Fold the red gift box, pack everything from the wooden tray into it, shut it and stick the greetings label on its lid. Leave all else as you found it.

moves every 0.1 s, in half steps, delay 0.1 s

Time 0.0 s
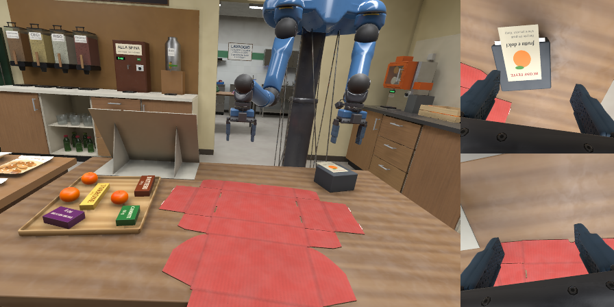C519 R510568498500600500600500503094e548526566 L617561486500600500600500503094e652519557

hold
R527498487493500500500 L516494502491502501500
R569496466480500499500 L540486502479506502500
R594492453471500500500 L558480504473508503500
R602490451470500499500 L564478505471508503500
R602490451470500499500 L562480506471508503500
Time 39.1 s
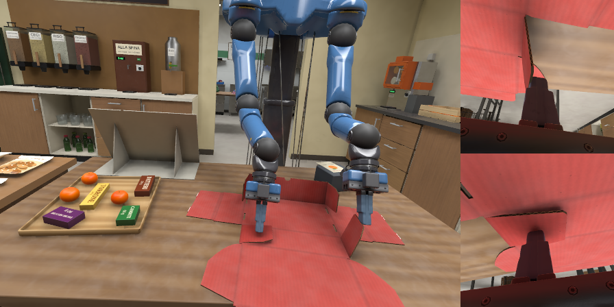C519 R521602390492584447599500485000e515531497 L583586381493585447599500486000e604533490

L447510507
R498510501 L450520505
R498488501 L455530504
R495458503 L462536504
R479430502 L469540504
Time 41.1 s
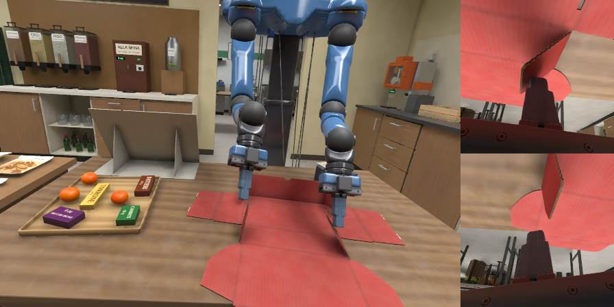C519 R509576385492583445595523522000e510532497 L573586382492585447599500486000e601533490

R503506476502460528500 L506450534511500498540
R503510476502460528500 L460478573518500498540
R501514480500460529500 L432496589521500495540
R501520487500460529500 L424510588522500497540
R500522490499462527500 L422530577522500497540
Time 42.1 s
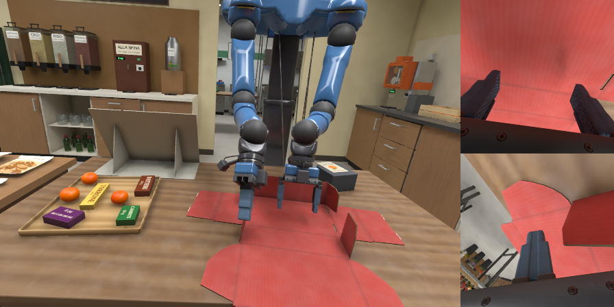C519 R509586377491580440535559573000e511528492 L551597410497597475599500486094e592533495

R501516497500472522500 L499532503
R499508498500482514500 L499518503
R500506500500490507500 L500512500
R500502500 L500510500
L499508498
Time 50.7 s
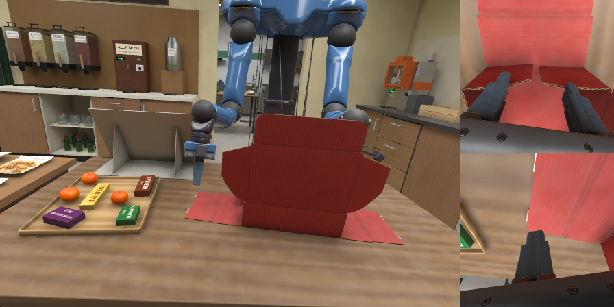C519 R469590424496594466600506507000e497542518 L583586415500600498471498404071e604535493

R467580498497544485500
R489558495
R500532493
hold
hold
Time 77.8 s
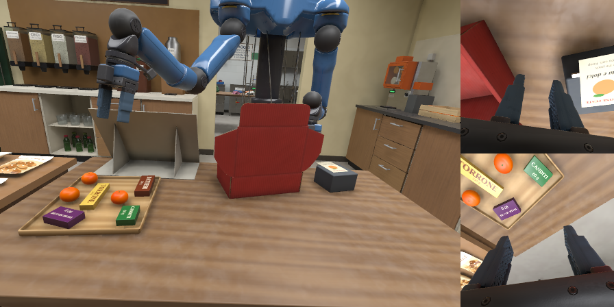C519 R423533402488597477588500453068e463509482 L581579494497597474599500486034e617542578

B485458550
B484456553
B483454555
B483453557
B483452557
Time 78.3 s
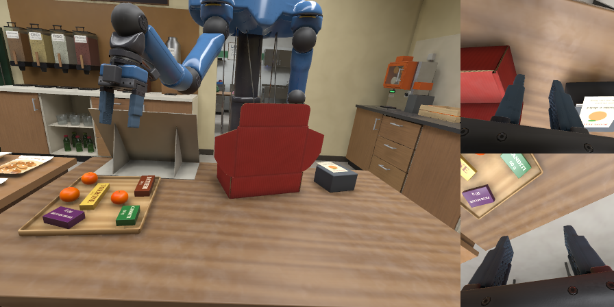C519 R434533387493597475596500472068e457509474 L570579509502597474600500506034e590542598

B483453556
B483454555
R500500500 B484455553
B485458550
B486461547
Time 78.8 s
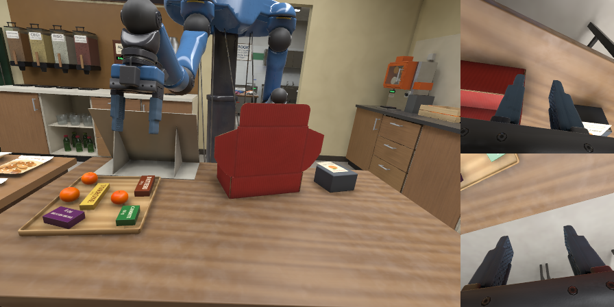C519 R449533374498597474600500492068e453509464 L556579522507596475596500527034e557542613

B486464544
B488468538
B490473533
B491477527
B493482521
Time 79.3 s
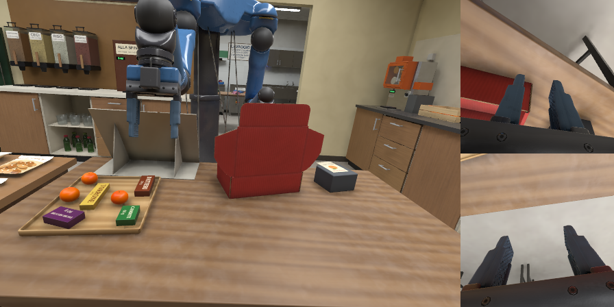C519 R461533367502597474600500508068e452509455 L545579530511597476591500542034e528542620

B495488515
B497494509
hold
hold
hold
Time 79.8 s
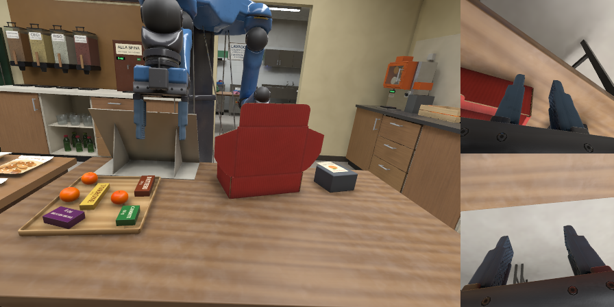C519 R464533366503597474599500511068e452509453 L542579531512597477590500544034e523542621

hold
hold
R456532517505534497500
R414562537513568494500
R398574542513578494500
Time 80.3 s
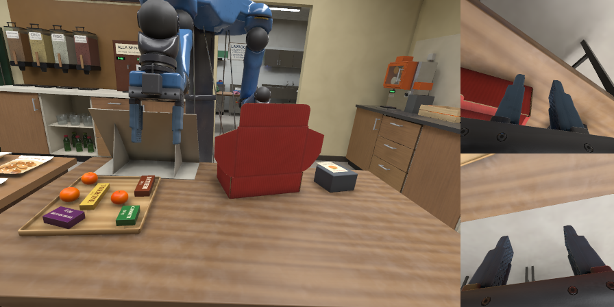C519 R455540370499598478599498486068e448513456 L543579531512597477590500544034e523542621

R400572541511578495500
R398574542509580499500
R400572541508580502500
R401572543507580503500
R401570543503580505500
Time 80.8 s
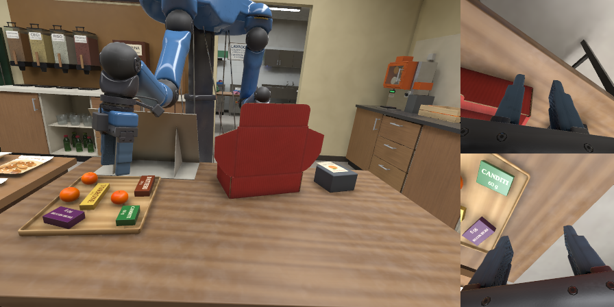C519 R428560381489599491562500422068e438522463 L543579531512597477590500544034e523542621

R400572541502580506500
R400572541501580509500
R400570541498580511500
R404566540497576514500
R426552533498560511500
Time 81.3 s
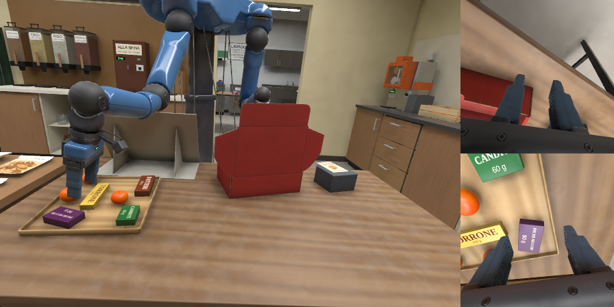C519 R400580392478597504491502400068e429525468 L543579531512597477590500544034e523542621

R453534520496538508500
R478516510496518505500
R495504503499506503500
hold
hold
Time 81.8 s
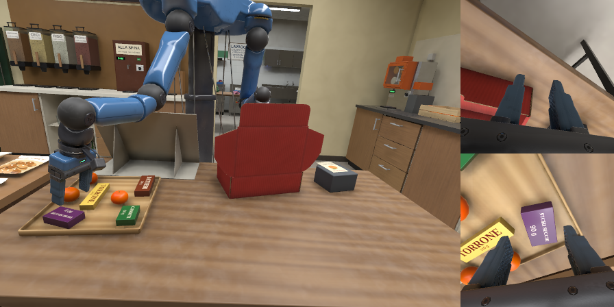C519 R394585395475597507473500404068e427525469 L543579531512597477590500544034e523542621

R482530502
R464560507500498500500
R461572510
R466570506
R476554504
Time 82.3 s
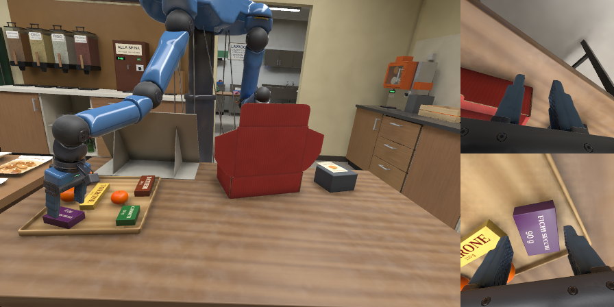C519 R386599396475597507474500404068e423522466 L543579531512597477590500544034e523542621

R488536503
R496516501
R500504500
hold
R500500500500498500480
hold
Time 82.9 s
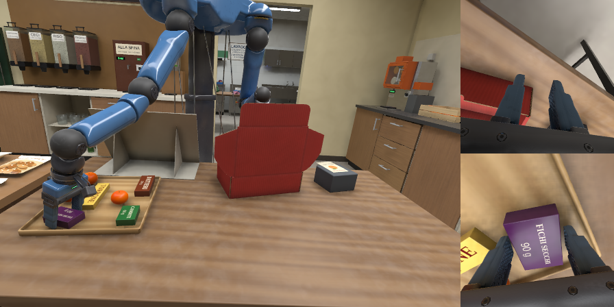C519 R385604397475597507474500403068e422520464 L543579531512597477590500544034e523542621

hold
hold
hold
hold
hold
R500498500500500500490
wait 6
R500496500 L500496500
R500486500e500486500 L500486500e500486500
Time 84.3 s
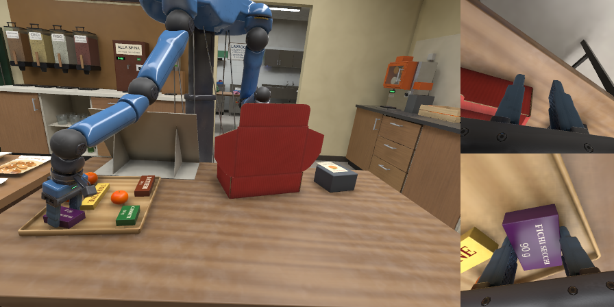C519 R385604397475597507474500403054e422520465 L543579531512597477590500544034e523542621

R501470502e499468498 L500470500e500468500
R501456502e500458500 L500458500e500458500
R499446503e501462504 L501450502e501458497
R499446503e501464504 L501448502e501458497
R500452500e499460503 L500450500e502458499
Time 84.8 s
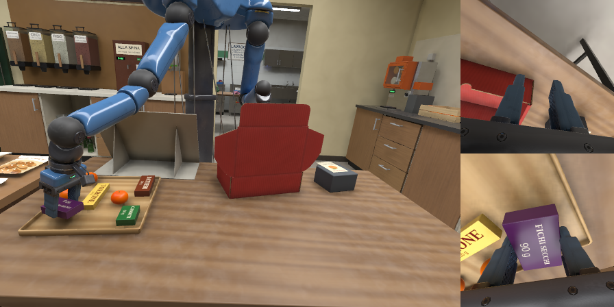C519 R385593397475597507474500403054e422511466 L543568531512597477590500544034e523532620

R500458500e499458498 L500458500e500458500
R500458500e499458498 L500460500e500458500
R500458500e500458500 L498460501e500458500
R500458500e500458500 L498458501e500458500
R500458500e499458498 L501460502e498458501
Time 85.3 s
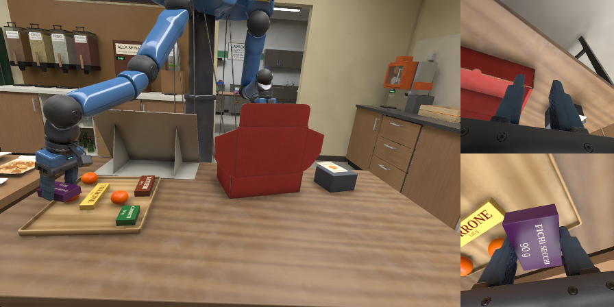C519 R385582397475597507474500403054e422499465 L542556531512597477590500544034e523521620

R501464502e498456497 L501466502e499458503
R501476502e498456494 L500476500e499462506
R500490500 L500490500
hold
hold
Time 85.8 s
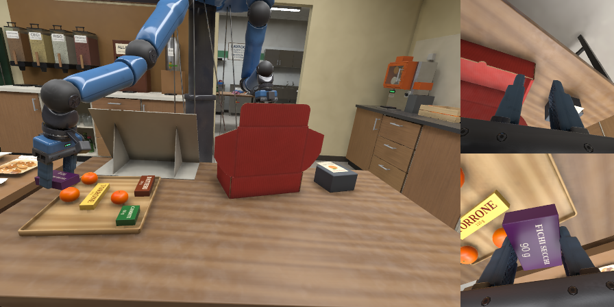C519 R385576397475597507475500403054e422491464 L543550531512597477590500544034e523513621

hold
hold
B500502499
B502511494
B505523487
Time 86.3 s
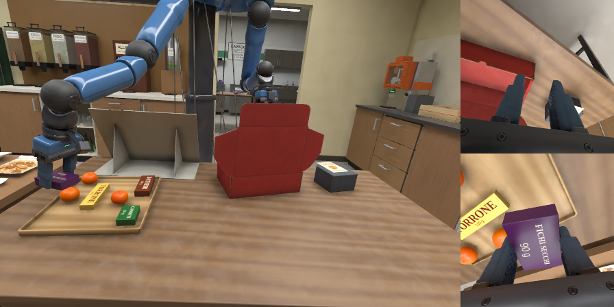C519 R385576397475597507474500403054e422491465 L543550531512597477590500544034e523514621

B508532482
B507530483
B504518490
hold
hold
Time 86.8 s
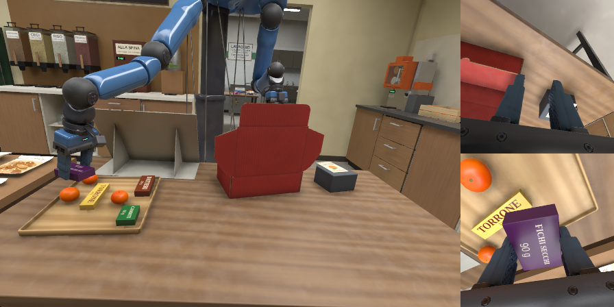C519 R391574408474596507470499405054e429491473 L555551534509597476592501540034e538514624

hold
hold
hold
hold
hold
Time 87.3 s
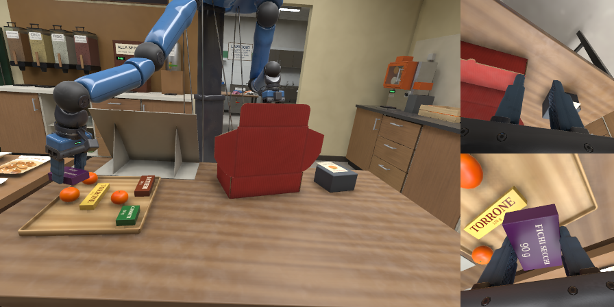C519 R387576407476597508469500405054e428491472 L551550532511597476592499539034e537514623

hold
hold
R508504502492494503500
R526498509483490504500
R539494519480488506500
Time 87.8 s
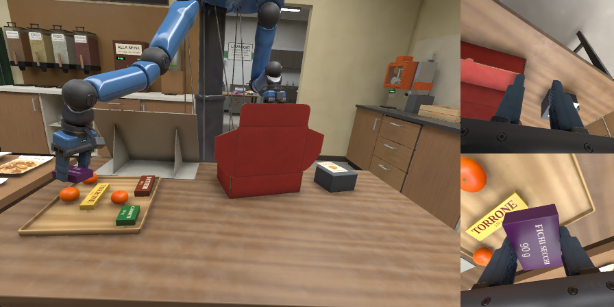C519 R390576407474596501473494404054e432499481 L552550532511597476592499540034e538514623

R541488518480488509500
R545488523481488508500
R551476543489482502500
R561464565499476498500
R565452579505472497500
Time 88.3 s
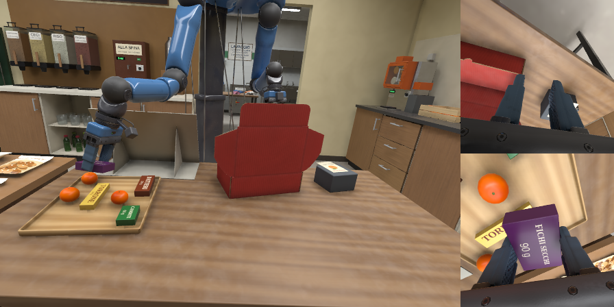C519 R404569418471594484489480403054e443513504 L553550532511597476592500540034e538514624

R568446587509472496500
R583450587509468496500
R597462579508462497500
R605474569506458498500
R610480563504456499500
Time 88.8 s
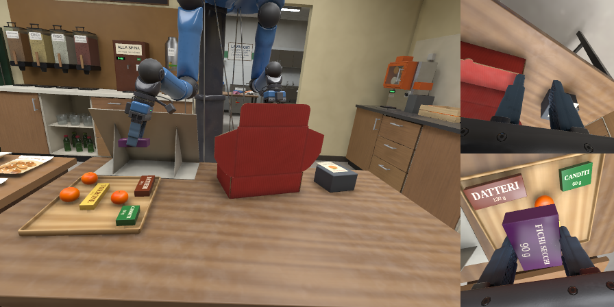C519 R425558438478596482517486403054e449518523 L553550533511597476592500540034e538514623

R612486559503452501500
R615492555501450502500
R618494553501448502500
R621496551501444502500
R623498550501442502500
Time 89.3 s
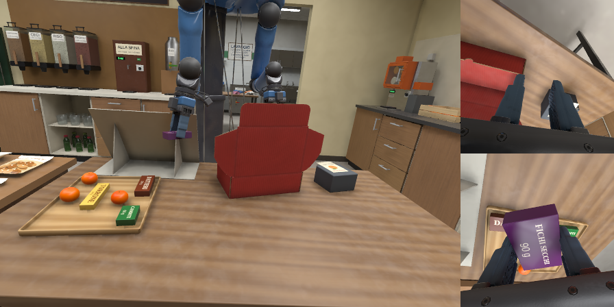C519 R456555453486596475560488421054e450518543 L552550532511597476592500540034e538514623

R623500550501442502500
R622502548500442500500
R623504547498442501500
R624508544497442502500
R626514540497444502500
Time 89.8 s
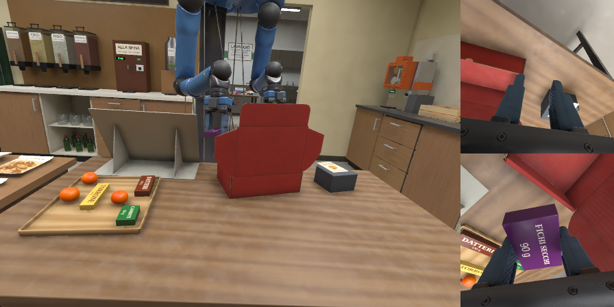C519 R489555467498595468592490463054e442517547 L552550532511597476592500540034e538514623

R627524535497444499500
R627534528496446498500
R619552512495454496500
R606570493494462494500
R580590475495470496500
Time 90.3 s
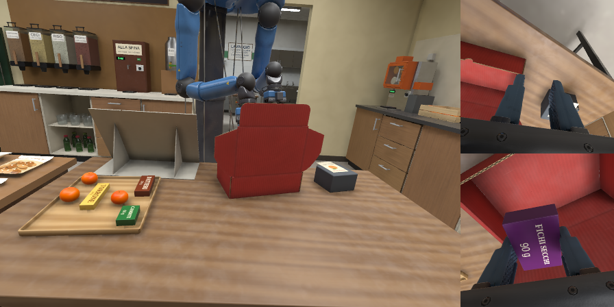C519 R521565473514593467599489510054e446519537 L553550533511597476592500540034e538514623

R552604463498478501500
R528614459504486507500
R514618464508488512500
R504598478508490516500
R499570496510492518500
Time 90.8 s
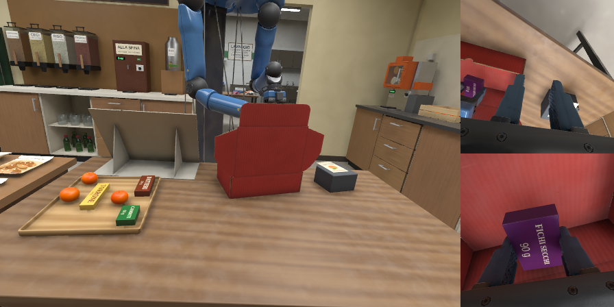C519 R532596464512595472596495527054e463518526 L553550532511597476592500540034e538514624

R498546501508496512500
R498532501502498503514
R498518501500500500513
hold
hold
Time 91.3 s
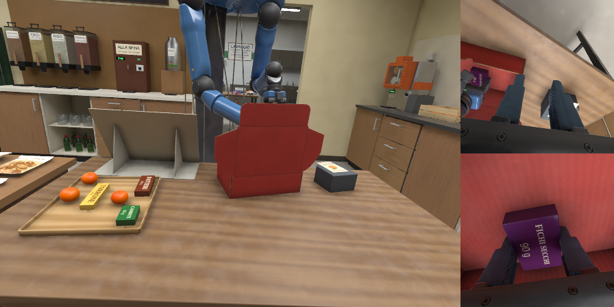C519 R531604464508597475596499529054e467517522 L553550533511597476592500540034e538514624

hold
hold
hold
hold
R499450506495508489500
R496400512488516479500
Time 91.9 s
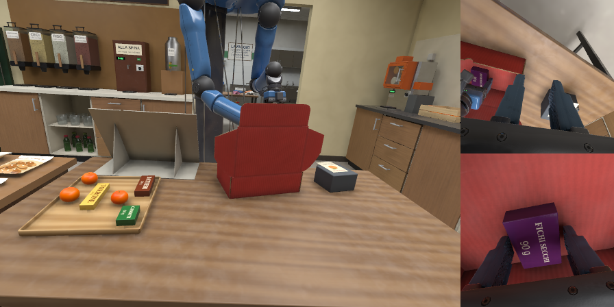C519 R532600464510596474596497526067e464517524 L553550532510597476592500540034e538514624

R481386532490522482500
R460396551497524492500
R424426541504532499500
R389458517509544506500
R372482490510552508500
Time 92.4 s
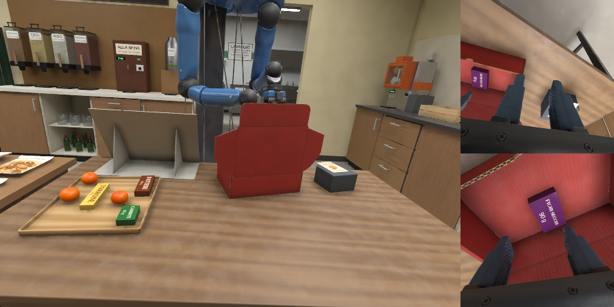C519 R515577473508595469600491498067e446519538 L552550533511596476592500540034e538514624

R369494470509558506500
R368500461508562504500
R369500456507564503500
R369502453507566503500
R371504452504566502500
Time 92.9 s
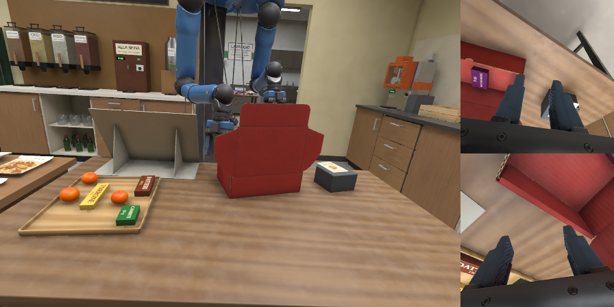C519 R483576464492597477586495449067e444518544 L552550532511597476592500540034e538514623

R373506451504566502500
R375506447505566504500
R379508439502564506500
R385510433499562506500
R400510416493558504500
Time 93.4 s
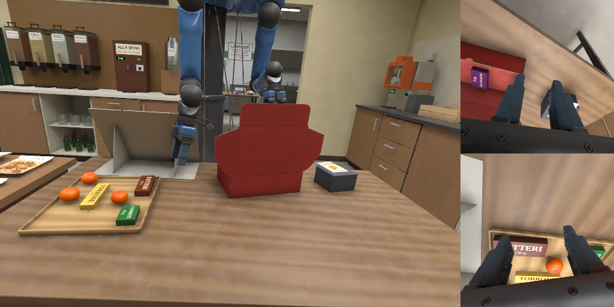C519 R450578449480597489541498409067e451519537 L553550533511597476592500540034e538514624

R416512397488552508500
R417514395491550508500
R412516405498552508500
R422514434506542506500
R440510465511528502500
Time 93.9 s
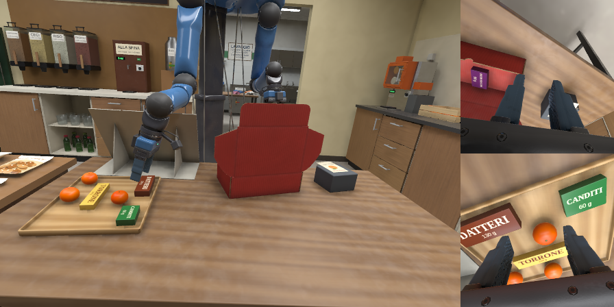C519 R425583423470595500491497400067e448513502 L553550532511597476592500540034e538514624

R463504489508516502500
hold
hold
hold
hold
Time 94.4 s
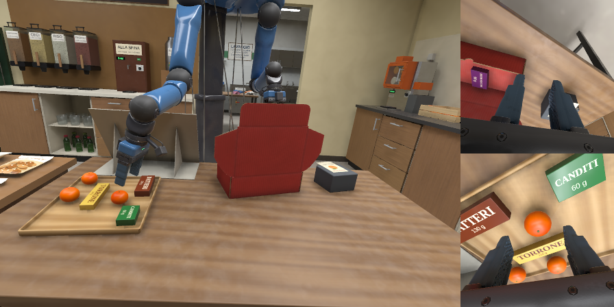C519 R420583422470595505484500401067e447510496 L553550533511597476592500540034e538514624

hold
hold
R501500497
R502500499
hold
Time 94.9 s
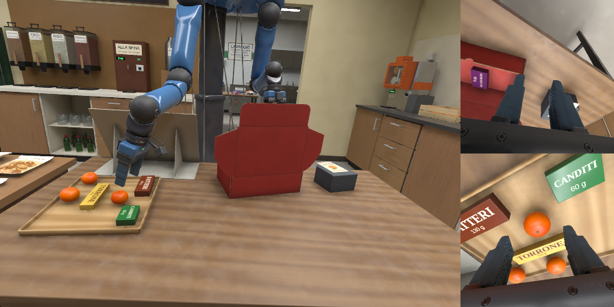C519 R420583421470595505484500401067e447510496 L552550532511597476592500540034e538514623

hold
hold
R483528504500500500497
R470558508500500500497
R465570509
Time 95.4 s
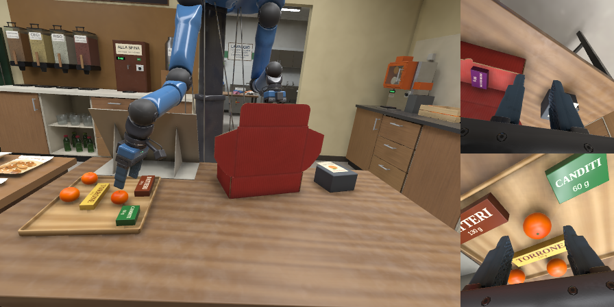C519 R418588422470595506484501401067e446510495 L553550533511597476592500540034e538514623

R468566507
R479550505497500499500
R488532503
R494516502
hold
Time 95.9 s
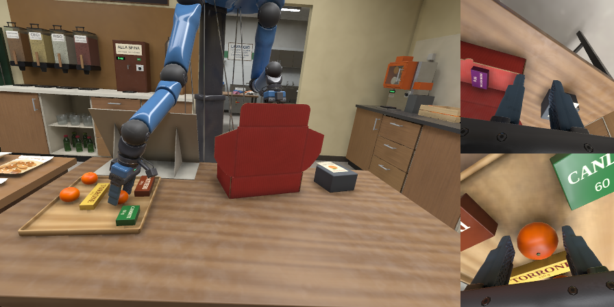C519 R412602424470595505484500401064e443507490 L552550532511597476592500540034e538514624

hold
R500498500500500500482
hold
hold
hold
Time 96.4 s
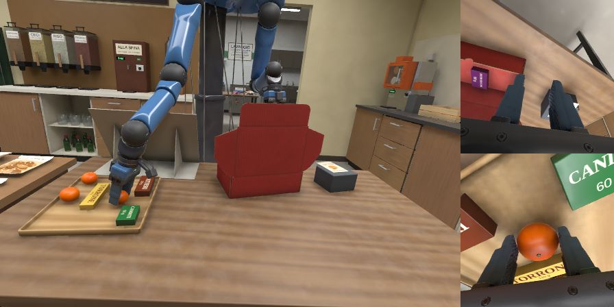C519 R412602424470595505484500401052e442507489 L552550532511597476592500540034e538514624

R500500500500500500491
hold
hold
R500500500500500500504
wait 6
R501476494489498502500
R500450490476496504500
